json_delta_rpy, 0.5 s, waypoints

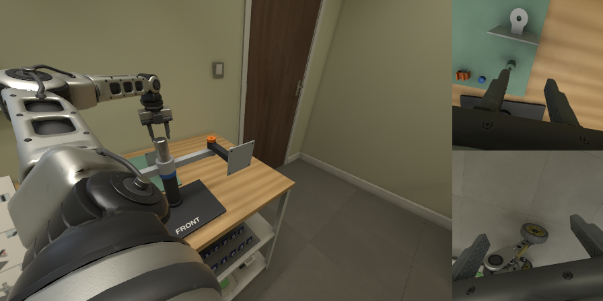R 100 -499 717, 0 0 -100, -87 -50 0, 110. L 197 700 957, 1 7 -100, 100 -4 0, 48. Base. Head 55 30. Camera 92 74 1224, 50 71 -50, 82 -57 0

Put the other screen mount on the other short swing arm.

{"right": {"position": {"x": 0.1, "y": 0.0, "z": 0.1}}, "left": {"position": {"x": -29.3, "y": 77.0, "z": -57.5}, "rotation": {"roll": 1.5, "pitch": 0.0, "yaw": -0.7}}, "base": {"forward": 0.1, "left": 0.0, "turn_left": 0.0}}
